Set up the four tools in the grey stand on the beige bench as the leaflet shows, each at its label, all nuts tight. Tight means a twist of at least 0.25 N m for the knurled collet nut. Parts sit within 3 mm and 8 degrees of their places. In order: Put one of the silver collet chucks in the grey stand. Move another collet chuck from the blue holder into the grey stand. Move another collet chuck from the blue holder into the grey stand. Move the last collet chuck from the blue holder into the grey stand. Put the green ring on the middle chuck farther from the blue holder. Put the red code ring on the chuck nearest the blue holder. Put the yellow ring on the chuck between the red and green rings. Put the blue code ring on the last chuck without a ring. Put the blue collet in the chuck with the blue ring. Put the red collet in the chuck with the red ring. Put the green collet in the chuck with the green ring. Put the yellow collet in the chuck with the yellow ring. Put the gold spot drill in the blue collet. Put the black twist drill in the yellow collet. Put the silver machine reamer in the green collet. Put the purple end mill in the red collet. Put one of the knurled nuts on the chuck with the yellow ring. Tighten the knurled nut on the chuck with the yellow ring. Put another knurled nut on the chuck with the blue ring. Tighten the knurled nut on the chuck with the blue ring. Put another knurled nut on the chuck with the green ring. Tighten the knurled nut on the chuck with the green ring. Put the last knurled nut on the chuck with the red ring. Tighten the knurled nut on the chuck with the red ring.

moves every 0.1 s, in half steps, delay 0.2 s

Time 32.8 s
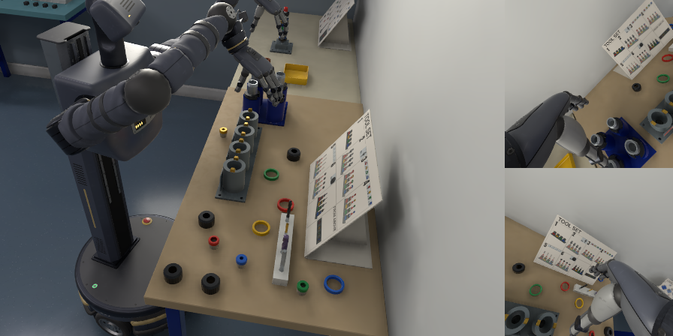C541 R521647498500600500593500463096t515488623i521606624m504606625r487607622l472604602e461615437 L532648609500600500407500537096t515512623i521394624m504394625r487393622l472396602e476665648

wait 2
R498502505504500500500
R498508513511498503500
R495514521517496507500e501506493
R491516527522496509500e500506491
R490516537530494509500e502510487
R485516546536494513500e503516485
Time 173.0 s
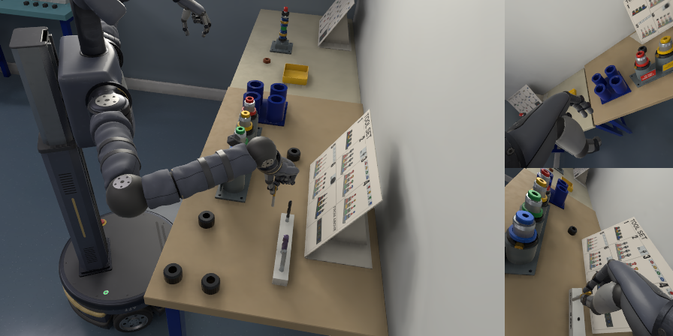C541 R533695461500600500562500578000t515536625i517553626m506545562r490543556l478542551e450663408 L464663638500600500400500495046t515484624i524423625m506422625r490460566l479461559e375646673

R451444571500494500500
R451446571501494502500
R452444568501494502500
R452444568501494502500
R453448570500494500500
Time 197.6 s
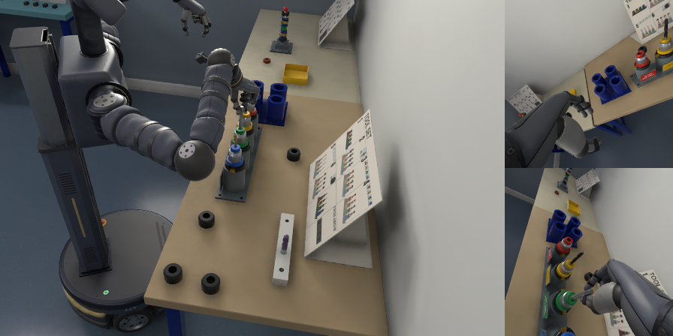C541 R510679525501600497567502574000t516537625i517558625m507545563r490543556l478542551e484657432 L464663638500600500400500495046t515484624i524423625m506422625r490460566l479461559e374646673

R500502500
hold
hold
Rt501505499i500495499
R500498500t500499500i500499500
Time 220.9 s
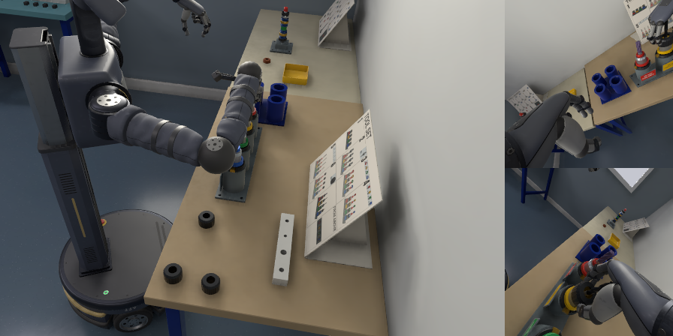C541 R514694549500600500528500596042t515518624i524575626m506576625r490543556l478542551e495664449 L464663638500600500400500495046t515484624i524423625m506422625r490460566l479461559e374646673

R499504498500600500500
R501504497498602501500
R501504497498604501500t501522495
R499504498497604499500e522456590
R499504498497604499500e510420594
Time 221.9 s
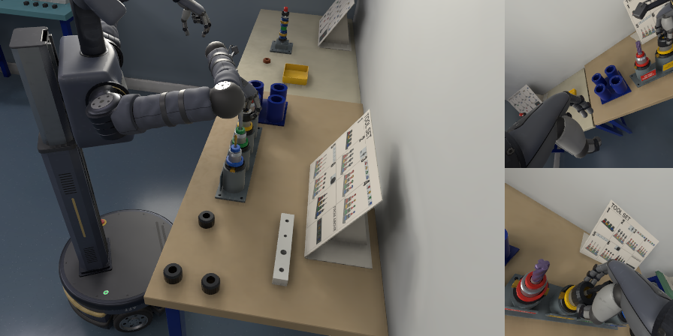C541 R514695549500600501582501443042t515518624i524575626m506576625r490543556l478542551e498635486 L464663638500600500400500495046t515484624i524423625m506422625r490460566l479461559e375646673

R498502496498604501500e469456575
R499502498500602500500e479482560
R499502498500586500500e488496542
R498504496499564503500e476480542
R499502498499538503500e475472533
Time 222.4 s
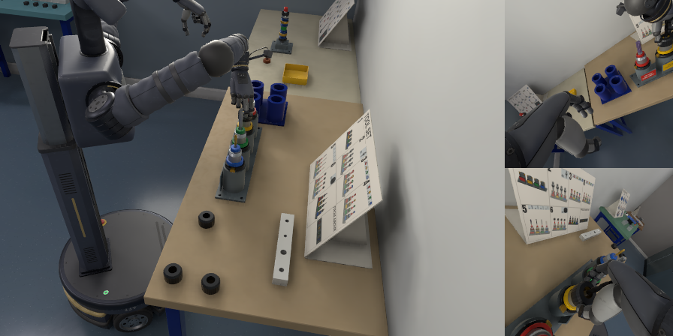C541 R515695549501600500502500400042t516518624i524575626m506575625r490543556l478542551e491624503 L464664638500600500400500495046t515484624i524423625m506422625r490460566l479461559e375646673

R497502499500514500500
hold
R499502498
Rt501521496i499490498m500491498
R499504498500498500500t500509499i499496499m500496499
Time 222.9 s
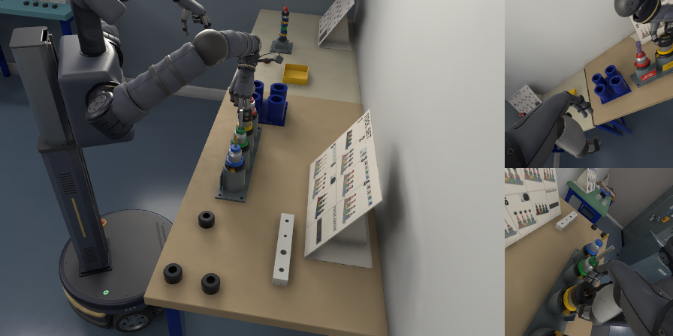C541 R514695549500600500479500402042t515517624i524574625m506575625r490543556l478542551e488620507 L464663638500600500400500495046t515484624i524423625m506422625r490460566l479461559e374646673

R499504498500494500500t500499500i500501500m500501500
R500502500500488500500t500498500i500502500m500502500
R500502500500482500500t500497500i500503500m500503500
R500502500500466500500t500497500i500504500m500504500
R500500500500446500500t499495500i500507500m500506500r500499504l500498503
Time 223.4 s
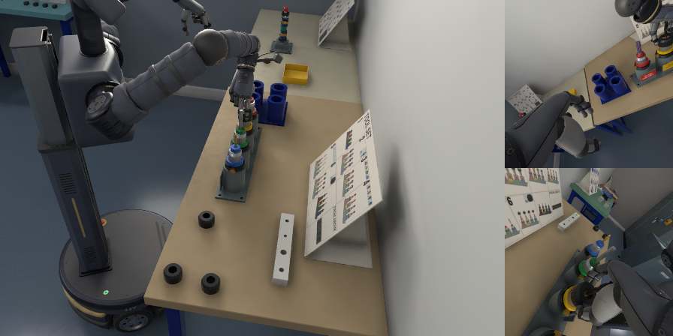C541 R514695549500600500488500401047t516514624i524576625m506577625r490543556l478542551e488620507 L464663638500600500400500495046t515484624i524423625m506422625r490460566l479461559e374646673

R498498501500426500500t499497500l500499503e488474477
R497498499500408500500i500503500r500498507l500499503
R499500498500400500500l501498504e508494437
R499500498500400500500r500501503e526518416
R502500499500400500500r500500502l501499503
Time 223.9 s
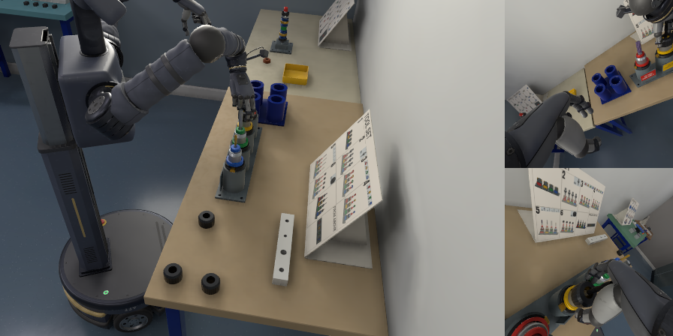C541 R514695549500600500549500413057t515510624i524583625m506583625r490541562l478541554e487615497 L464663638500600500400500495046t515484624i524423625m506422625r490460566l479461559e374646673

R502500499500400500500t500501500r500500502
R498498501502400499500l500500502
R498498501502400499500e499518399
R499500498500400500500r500499501l500500502
R501502497501400502500e494538402
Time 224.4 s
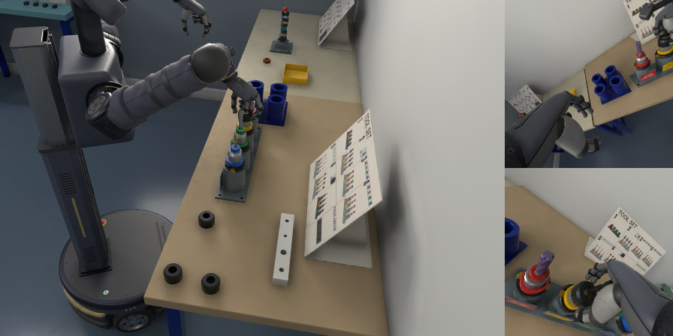C541 R514695549500600500600500490057t515511624i524583625m506583625r490541565l478539558e490620472 L464663638500600500400500495046t515484624i524423625m506422625r490460566l479461559e374646673

R502502499501404502500
R502500499502412499500
R502500499503418501500e495538446
R502500499501422502500
R503500501501426502500e513558473
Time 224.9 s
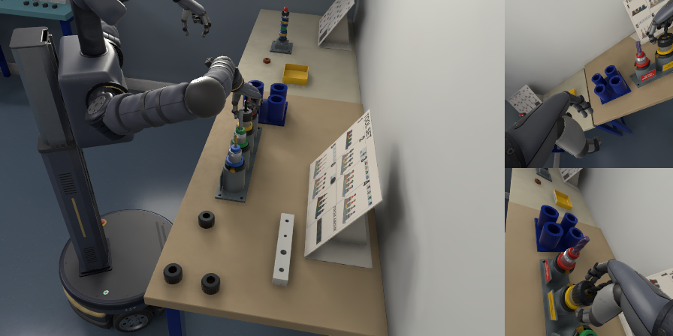C541 R514695549501600499564500577057t515511624i524583625m506583625r490540566l478539560e488630451 L464663638500600500400500495046t515484624i524423625m506422625r490460566l479461559e374646673

R503500501501424502500e525586483
R504502498501420502500e529602496
R504502498500416500500e531590520
R502502499500410500500
R498500501500402500500
